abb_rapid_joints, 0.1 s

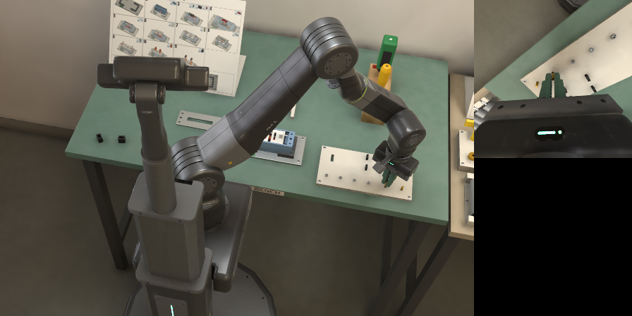R joints 60 51 82 0 47 150, 271 -497 41, 0 0 -100, 49 87 0, 5. Torso joints 509. Base. Camera -758 -253 1432, 59 11 -80, 20 -98 2
MoveAbsJ [59.9,51.2,81.9,-0.1,46.7,149.7], vmax, fine, tool0;
g_MoveTo 4.8;
Set_torso [509.1];
Set_base [0.0,0.0,0.0];

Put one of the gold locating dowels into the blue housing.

MoveAbsJ [57.4,47.3,86.4,-0.1,46.3,149.3], vmax, fine, tool0;
g_MoveTo 0.0;
Set_base [-0.2,0.0,0.0];
